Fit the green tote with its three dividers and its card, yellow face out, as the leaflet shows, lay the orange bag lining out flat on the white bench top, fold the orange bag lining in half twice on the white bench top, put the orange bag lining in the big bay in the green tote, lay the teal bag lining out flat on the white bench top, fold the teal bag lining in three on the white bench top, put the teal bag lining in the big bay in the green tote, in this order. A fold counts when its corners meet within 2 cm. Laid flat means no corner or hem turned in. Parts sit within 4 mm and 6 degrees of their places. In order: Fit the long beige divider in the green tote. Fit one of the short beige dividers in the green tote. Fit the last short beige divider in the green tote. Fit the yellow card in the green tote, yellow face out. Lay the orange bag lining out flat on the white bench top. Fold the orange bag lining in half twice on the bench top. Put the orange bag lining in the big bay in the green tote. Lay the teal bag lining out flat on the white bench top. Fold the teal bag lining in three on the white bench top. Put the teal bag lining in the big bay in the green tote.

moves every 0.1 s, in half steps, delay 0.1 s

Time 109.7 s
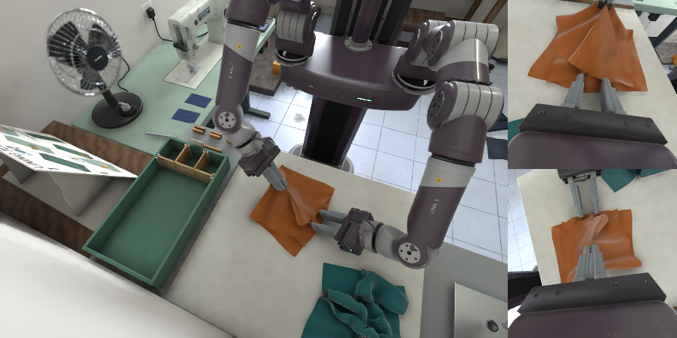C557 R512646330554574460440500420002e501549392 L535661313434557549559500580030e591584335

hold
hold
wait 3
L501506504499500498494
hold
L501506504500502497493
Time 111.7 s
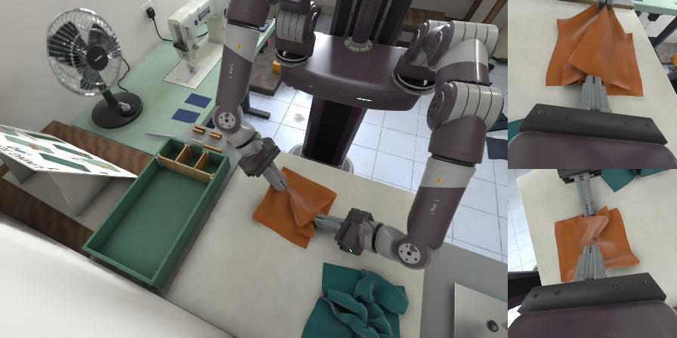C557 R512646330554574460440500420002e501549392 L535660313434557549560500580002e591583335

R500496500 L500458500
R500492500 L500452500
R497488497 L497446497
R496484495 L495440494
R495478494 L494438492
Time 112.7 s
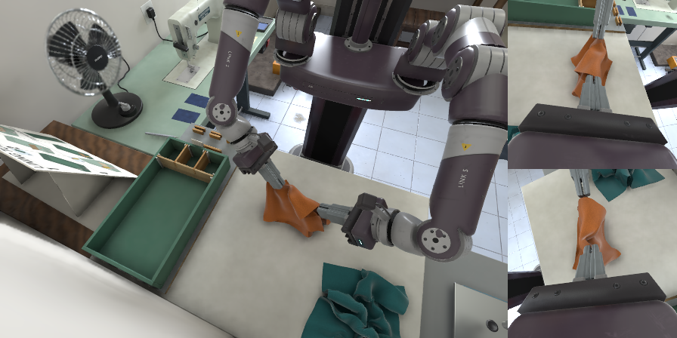C557 R509635326553574460440500420002e502544394 L532633309436560548560500580002e591567339

R494466490 L491464489
R497486497 L496486498
hold
hold
hold
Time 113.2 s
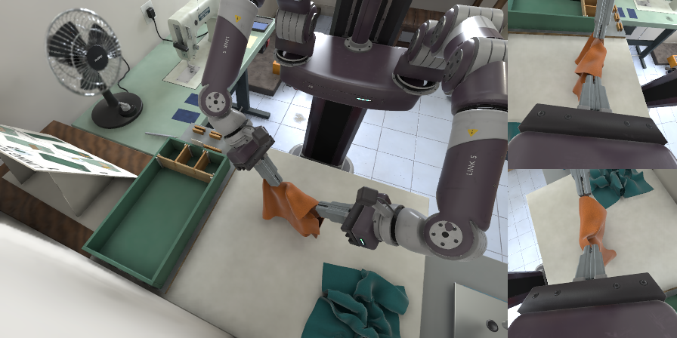C557 R507629324554574460440500420002e502543395 L530627307437562547560500580002e590566339

hold
hold
hold
hold
hold
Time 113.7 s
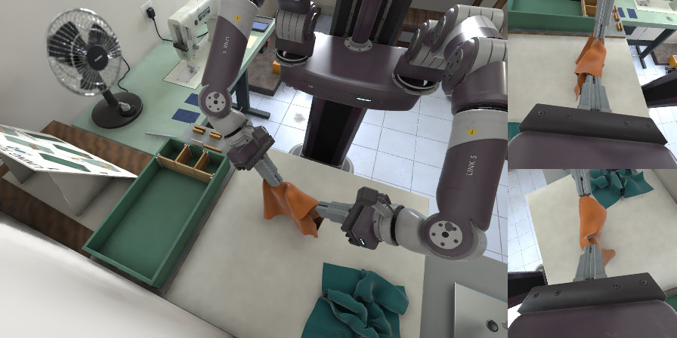C557 R507629324554574460440500420002e502543395 L530627307437562547560500580002e590566339

hold
hold
hold
hold
hold
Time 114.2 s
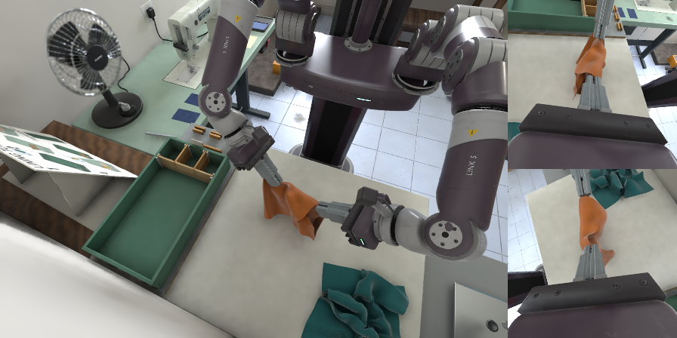C557 R507629324554574460440500420002e502543395 L530627307437562547560500580002e590566339

hold
hold
hold
hold
hold
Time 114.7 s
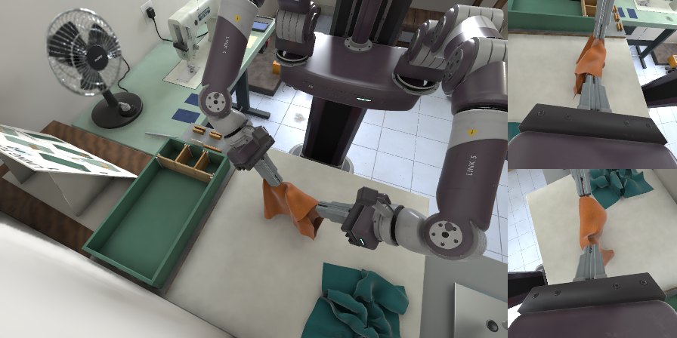C557 R507629324554574460440500420002e502543395 L530627307437562547560500580002e590566339

R502498506504490499500 L504498515506490498500
R503500510512480495500 L509496529512480495500
R502500512513476494500 L510496536513476494500
R502498512515476493500 L510496536515478493500
R500498513516476494500 L510496533515478493500
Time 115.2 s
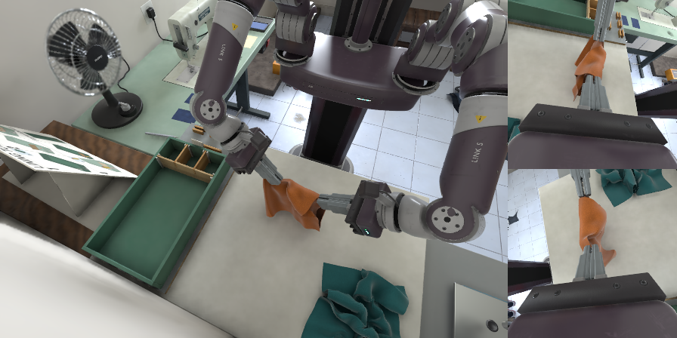C557 R508629326562575476453510412002e499548390 L532627313432560543546490588002e592558344

R500500513516476494500 L510496533516478494500
R500500513515476496500 L510498533515478496500
R502498512513478494500 L510498533513478494500
R502498512513476494500 L510496533515476493500
R500498513516476494500 L508496535516476494500
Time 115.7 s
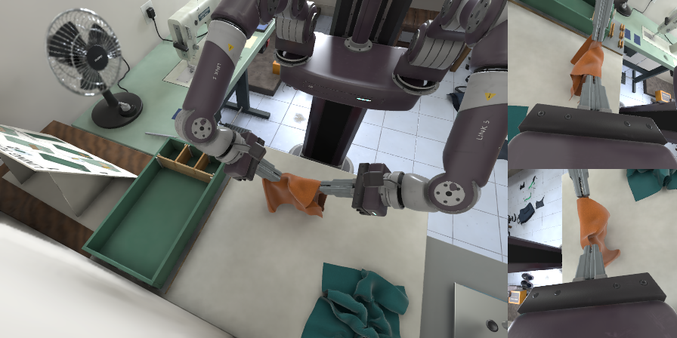C557 R507629329568573500474524406002e497556383 L534627321427558535525476594002e595550351

R500498513516476494500 L510498533516478494500
R499498511513478494500 L510498531513480494500
R501498507509486495500 L507498520509488495500
hold
L501498504500500500500
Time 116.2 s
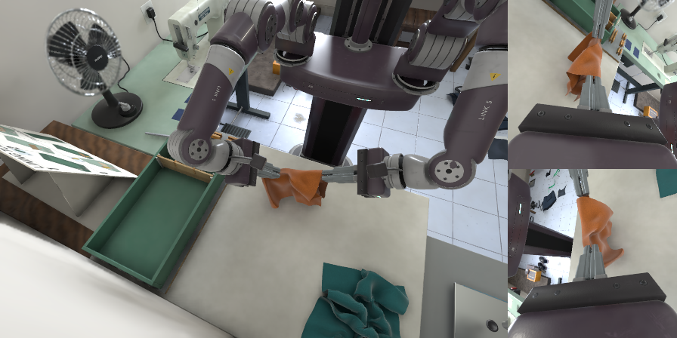C557 R507629330569570518489534407002e496565378 L536627327424558530511466593002e597545356

L501498502
hold
hold
hold
hold
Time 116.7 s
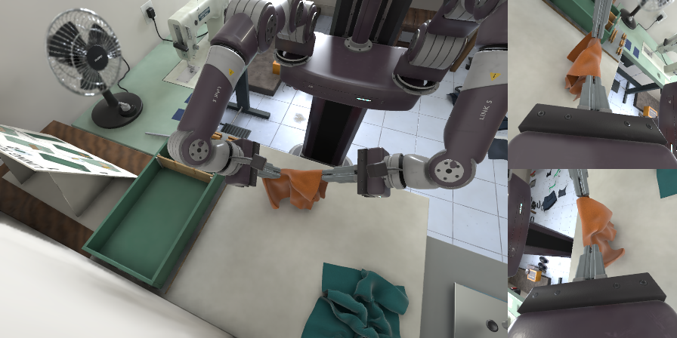C557 R507629330569570517489534407002e496565378 L536627327424558530511466593002e597545356

L498496501
hold
hold
L501498502
hold
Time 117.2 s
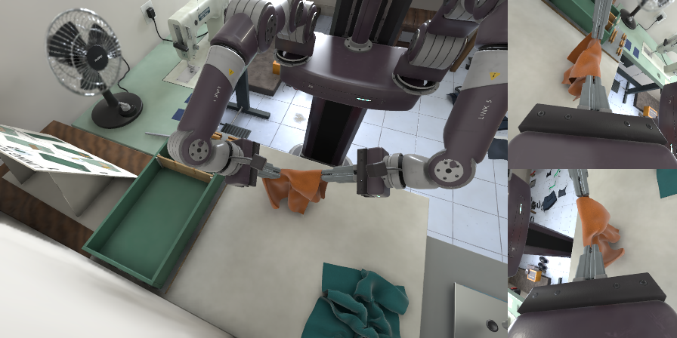C557 R507629330569570517489534407002e496565378 L536626327424558530511466593002e597545356

hold
hold
hold
hold
hold
hold
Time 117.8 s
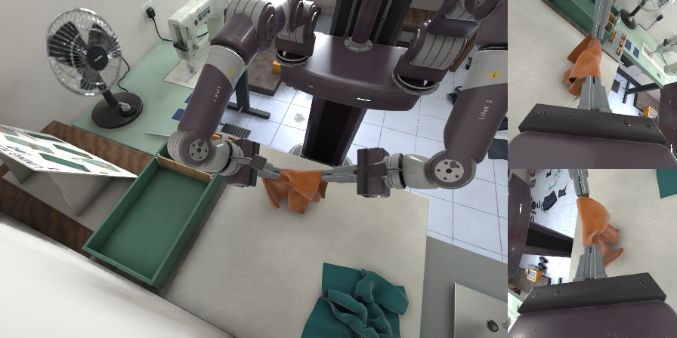C557 R507629330569570517489534407002e496565378 L536626327424558530511466593002e597545356

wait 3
R498486488488502502500 L498486488488500502500
R495472473477506504500 L495474473479500502500
R494468465471508503500 L494472465473500502500
R495474463471508503500 L493478464471500503500
R494482458475508505500 L494484458474498503500
R493490454478508505500 L494490455479498502500
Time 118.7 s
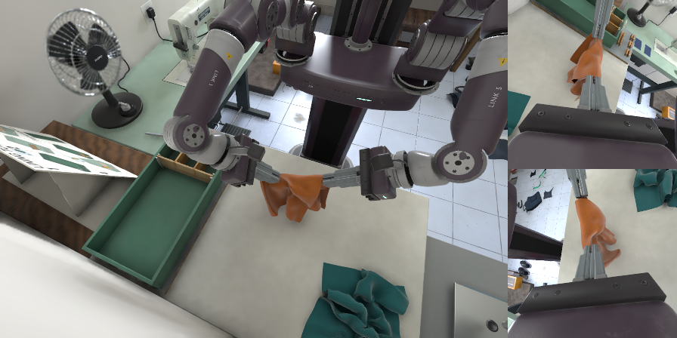C557 R506623322568574499483514402002e496560381 L534621319423561518512486598002e597542359

R496496451480506504500 L496498451481500503500
R495500454481506503500 L494500453481500503500
R498500470488506502500 L497500471
L499498490494498502500
hold
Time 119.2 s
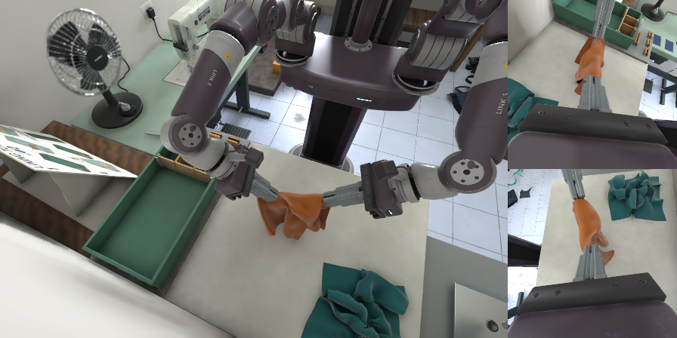C557 R504623311565574486478500402002e496562379 L533621308422562510512499599002e597545356

R501498504
hold
hold
hold
hold
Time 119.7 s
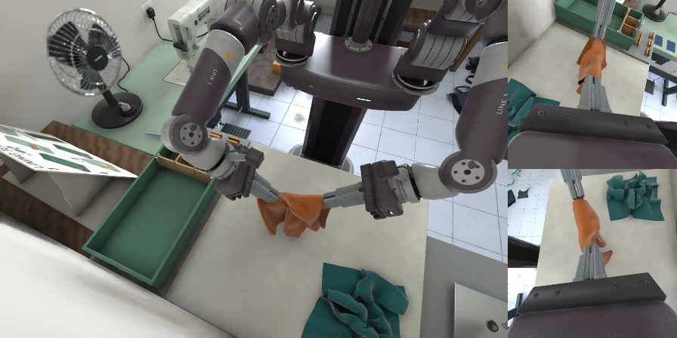C557 R504623312565574485478500402002e496562379 L533621308422561509511500599002e597545356

hold
hold
hold
hold
hold
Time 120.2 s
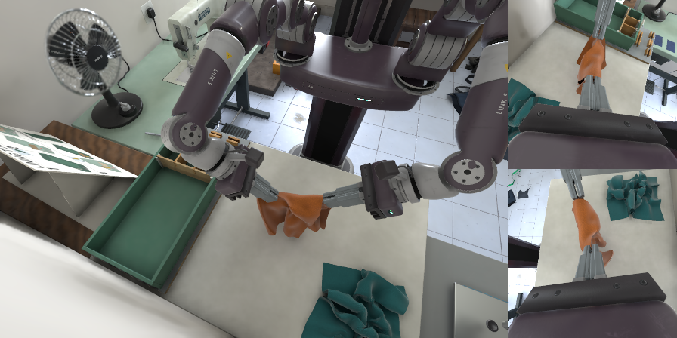C557 R504623312565574485478500402002e496562379 L533621308422561509511500599002e597545356

R500498503497500500500
hold
hold
hold
hold
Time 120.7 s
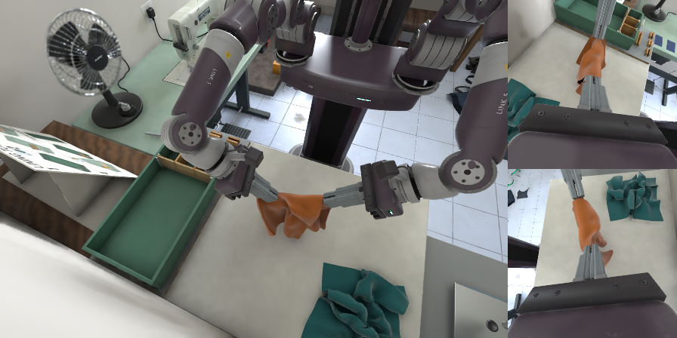C557 R504623312565574485478499402002e496561380 L533621308422561509511500599002e597545356

hold
hold
hold
hold
hold
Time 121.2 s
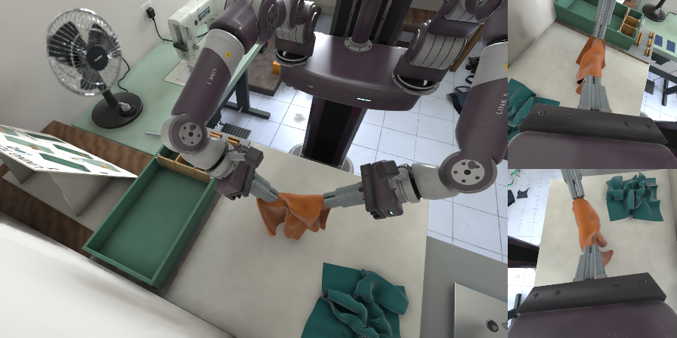C557 R504623312565574485478499402002e496561380 L533621308422561509511500599002e597545356

hold
hold
hold
hold
hold
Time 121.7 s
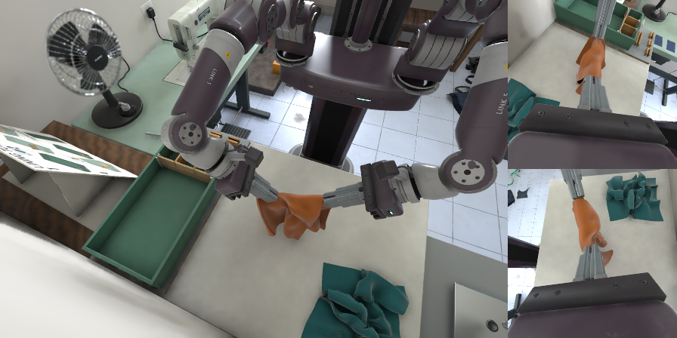C557 R504623312565574485478499402002e496561380 L533621308422561509511500599002e597545356

hold
hold
hold
R493500495500506500500 L490500485500512500500
R485502489500512500500 L479502466500522500500
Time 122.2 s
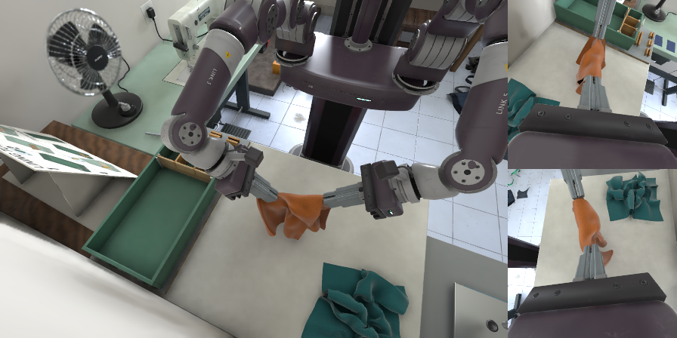C557 R504623312565574484478499403002e496562380 L533621308422561510512500599002e597546354

R480504483500516500500 L473504455500526500500
R481506484500514500500 L474506457498524501500
R486514493500512500500 L480514470498520501500
R493522501500510500500 L488524486498514501500
R499534511 L497534503
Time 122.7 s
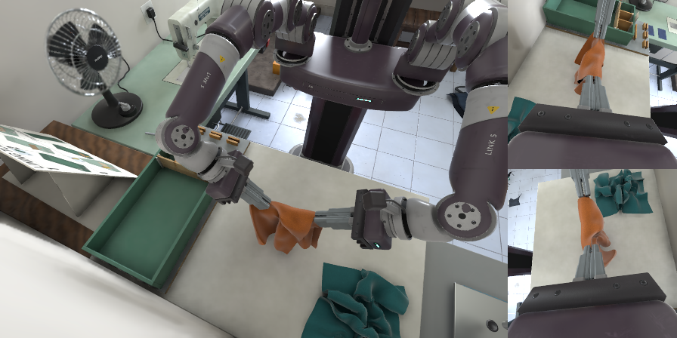C557 R500626308563574477466500406002e494563380 L526624298426562527534500594002e591562342

R505542519 L505542519
R510542531 L511542532500500500500
R515536540 L516536541
R517532548 L519532547
R520530551 L520528551
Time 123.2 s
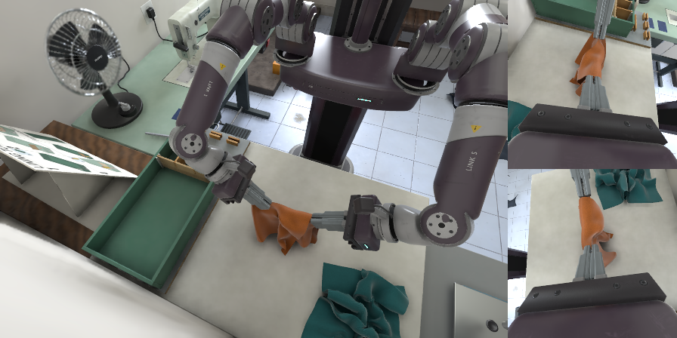C557 R502637315563574476465500407002e495560383 L529635304426561527535500594002e592561344

R518530553 L520526551
R518530553 L520524551
R520528551 L521526553
R520528551e503486510 L520524551
R518526550e502488509 L520524551
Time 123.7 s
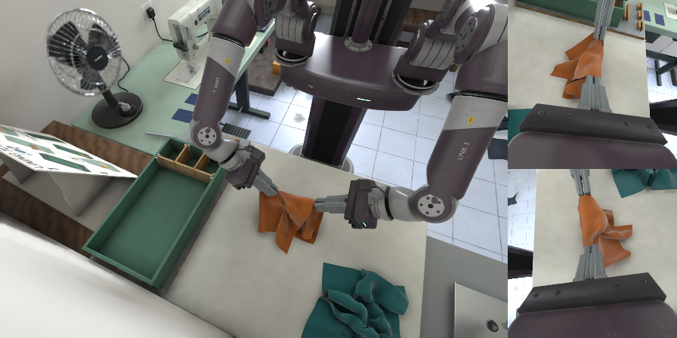C557 R507645328563574476464500407002e496556387 L534642317426562527535500594002e594557348

R517526548e499490511 L518526550500502500500
R516526547e501496510 L519528547
R516522544e499496508 L517526545
R516520541 L516524541
R515516537 L514524538
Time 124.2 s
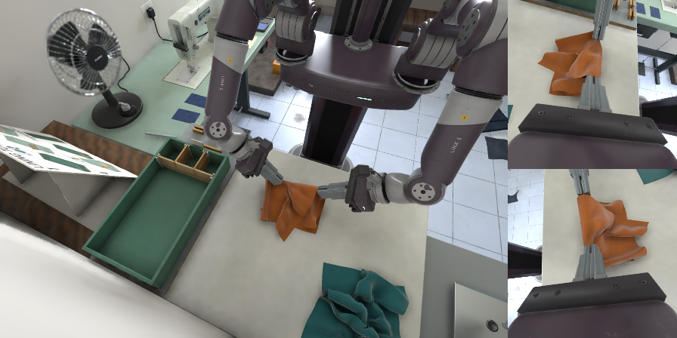C557 R511652340563574476464500407002e496554390 L538649329426562527535501594002e595557351

R514514535 L514522535
R511512532 L511520532
R508508522 L508512522
hold
L501500502502502499500
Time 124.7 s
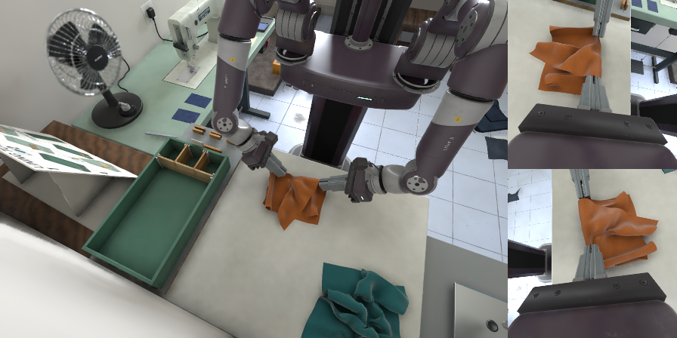C557 R514655347563574476465500406002e496553391 L541654336426562527535500594002e595558351

hold
L501498502
hold
R500498503500500500514 L501496502498500501490
R500502503
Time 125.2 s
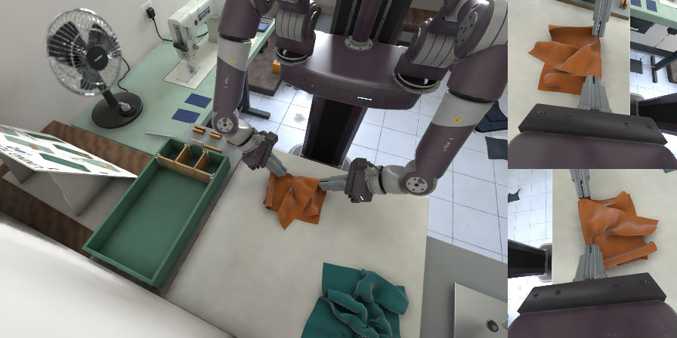C557 R514655347563574476465500406005e496553391 L541655336427562528536500593002e595558351

R500504500500500500512 L500494500
R497496500498504501500 L499484498
R492482499497508500504 L499474496
R485464497499514498500 L498460494
R481452493500520497500 L497454490
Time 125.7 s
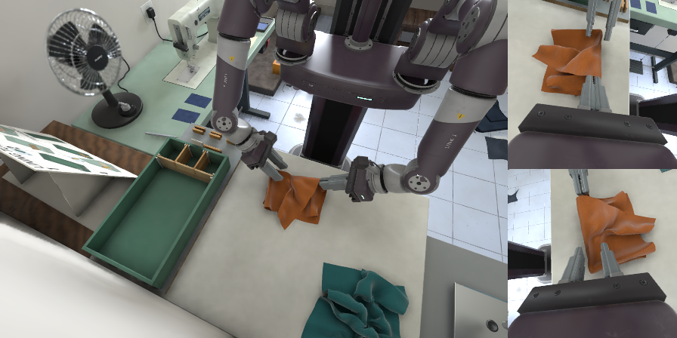C557 R513654347562574473461499408032e496551393 L540651335426562528535500594002e596555353

R484454477497528497500 L495458481
R489466465497532497500 L491472474
R494478450497536497500 L486492465
R498486442497540497500 L482508460
R498488439496540498500 L482518457
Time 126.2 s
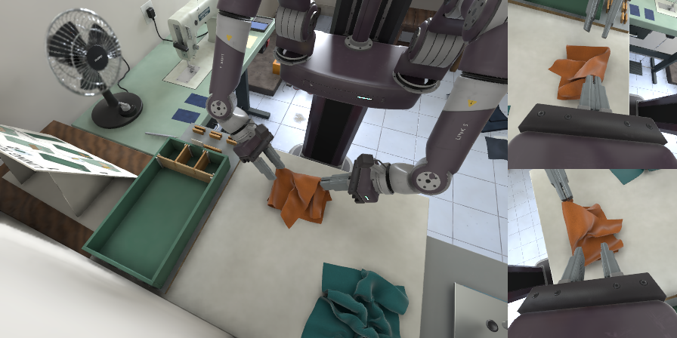C557 R509645337554572456437500422032e499546396 L538644329427562528536500593002e595555351

R497486440496540498500 L484522459
R497486440495542497500 L485526463
R498486442495542497500 L486530468
R497486440496540498500 L487532472
R496488446496538498500 L489530475500498500510
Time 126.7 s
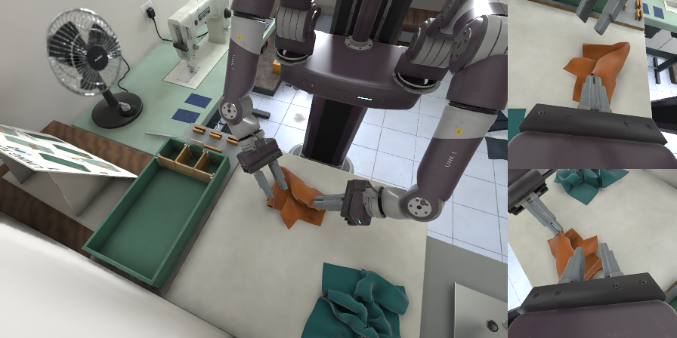C557 R508642321536569437413500450032e506546394 L533651318427562529536500593002e592565344

R499492467497524500500 L496518483500498500509
R499496490498510501500 L502506490498498501511
R500496500 L505498493
L506496495499498498515
L513488497499492498500
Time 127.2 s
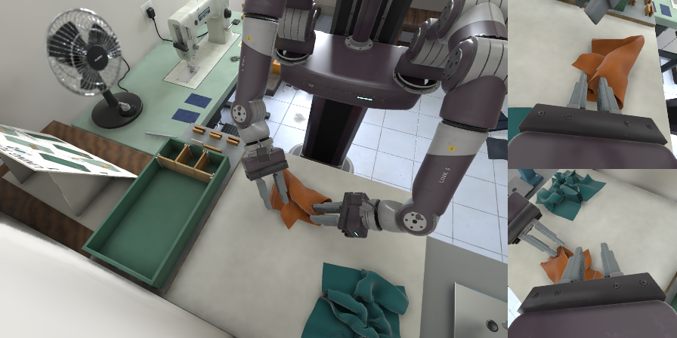C557 R507641315526568432407500464032e508546394 L533654314426561528535500594029e592568342

L520476499499482498504
L528462502497474497500
L532458507499470496500
L533462517499468496500
L531470524499466496500
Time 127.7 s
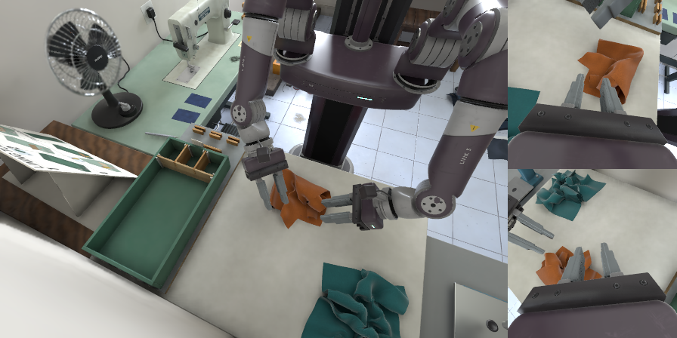C557 R507641315526568432407500463032e508546394 L539647314424563512515500599032e598555350

L527480535500462494500
L523488546502460496500
L523494552502458496500
L523496552502460496500
L516498534500476497500
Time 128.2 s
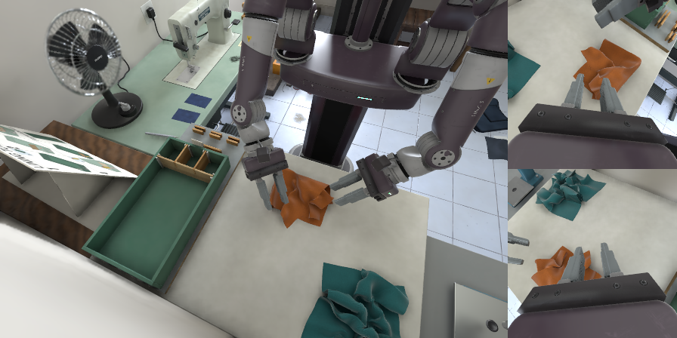C557 R507641315526568432407500463032e508546394 L546643325427566484479500598032e600544368

hold
hold
hold
hold
hold
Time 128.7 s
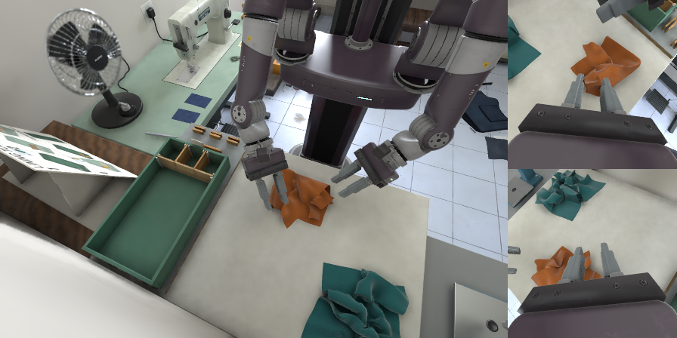C557 R507641315526568432407500463032e508546394 L547643327429567479472500596032e601543370

L501496504
R500496503
hold
hold
hold
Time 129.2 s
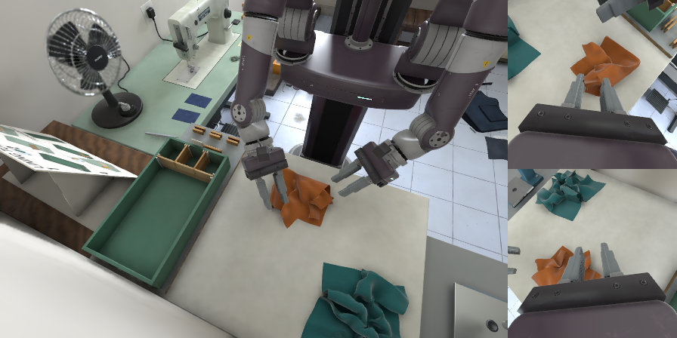C557 R507641315526568432407499463032e508546394 L547643327428567479472500596032e601543370

R510494512499496498500 L488504492500520500500
R522490523499492498500 L477510482500540500500
R526490528502488499500 L474514475500550500500
R526490525502488499500 L475514477500550500500
R517492517 L476514478500550500500
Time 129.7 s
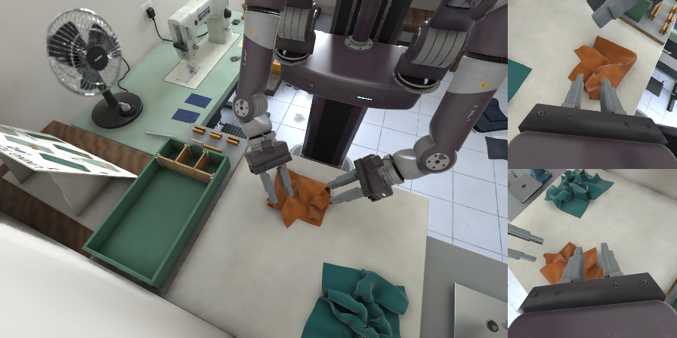C557 R512639320531568434410500457032e509544396 L542646323426567504505500600032e598549357

L478514480500548500500
L480522483500538500500
L480530488500524500500
L481536495498512501500
L482538500
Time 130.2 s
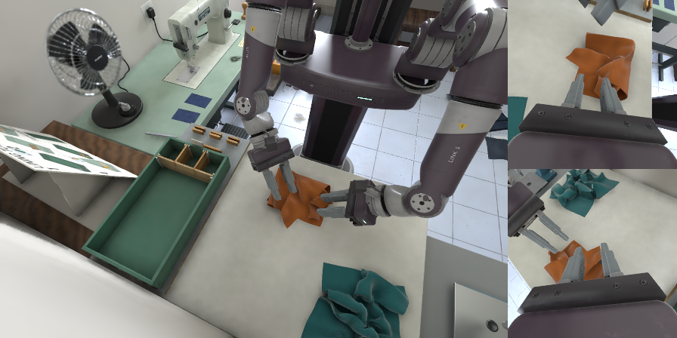C557 R513638321532568434410500456032e509543397 L536653319430567526534499594032e593562346

L490534503
L497526503
L500520503
L501518502
L501512502
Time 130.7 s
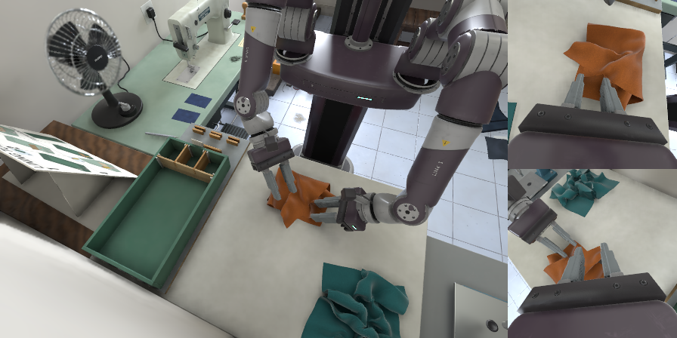C557 R513638321532568434410501456032e509543397 L535660319430567526534500594032e591567344

L500504500500498500497
L500504500499500498509
L500504500499500498500
hold
hold
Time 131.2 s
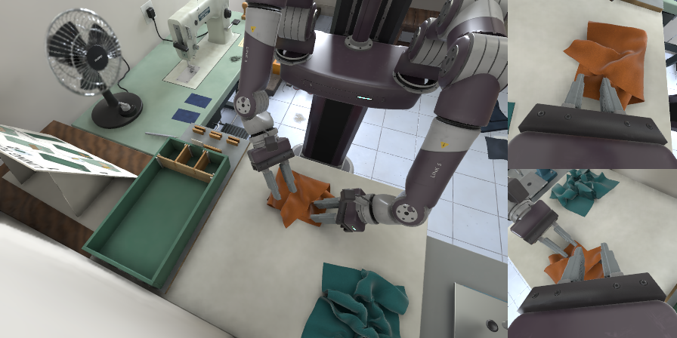C557 R513638321532568434410501456032e509543397 L535661319430567526534500594032e591568344

hold
hold
hold
R500500500
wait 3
L500502503500500500490
L500502503498500501490
L501502502498500501490
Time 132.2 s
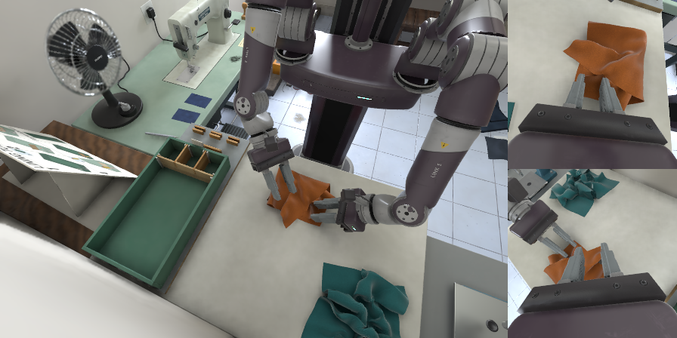C557 R513639321532568434410501456032e509544397 L535661319430566526534500594022e591568344

L501502502499500498490
L500502500499500498490
L498502501500498500494
L500502500500498500495
L501500502499500498500
